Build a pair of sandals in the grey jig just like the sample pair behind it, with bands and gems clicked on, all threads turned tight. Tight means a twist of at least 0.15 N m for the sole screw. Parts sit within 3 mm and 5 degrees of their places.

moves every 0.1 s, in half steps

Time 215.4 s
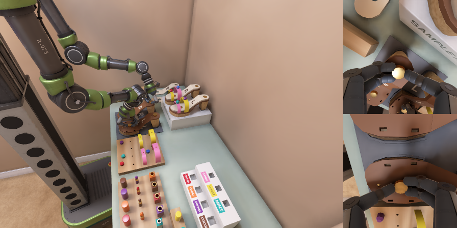C540 R445673427501600500596499528014t500484627i512515629m488515629e413582370 L473659470499600502566502425014t500516627i512484630m488486629e381579467

R500500502502646500500 L498502498498646500500
R500500502502646502500m500490496 L498502500498646500500
R500500502502646502500 L498502500498644502500
R500502502502644500500 L496502499499644504500
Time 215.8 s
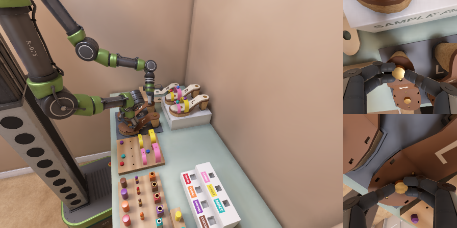C540 R445673427501600499587499450014t500484627i512515629m488515629e406582362 L473659469502600501492501400014t500516627i512484630m488486629e394574470

R500502502502644500500t500511495i500492497m500491496 L496502499499644504500
R500502500502642500500t500512494i500491496m500490496 L496502501499644504500
R500500500504634501500 L496502501499636504500
R500502500502624498500m500490495 L496502501501624504500
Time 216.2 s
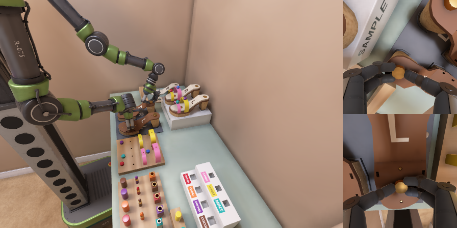C540 R445673427500600499526499403014t500484628i512515629m488516630e398581353 L473659470502600500424501435014t500515627i512484630m488486629e408566470

R500500500502606498500t500508496i500493497m500492497 L496500499502608502500t500492496i500508496m500506497
R500498502502572498500t500502499i500498499m500498499 L496498499502574502500t500498499i500503499m500502499
R500496502502532498500t500499500i500501500m500501500 L498496500502534502500t500501500i500499500m500499500
R498498502502480498500t500498500i500502500m500502500 L498498500502480502500t500502500i500498500m500498500
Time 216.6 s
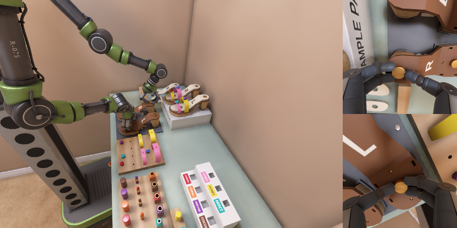C540 R446673427500600500480500402017t500483628i512516630m488517630e396580348 L473659470500600499403500476016t500517628i512483630m488484629e413563468

R498498502500438498500t500497500i500503500m500503500 L500498500502438500500t500503500i500497500m500497500
R498500502500404500500t500497499i500503499m500503499 L500500500502404500500m500497500
R498500502500380500500 L500500498500382498500t500502500i500498500
R496500501502366500500t500499500i500503500m500502500 L498502500500368500500m500498500
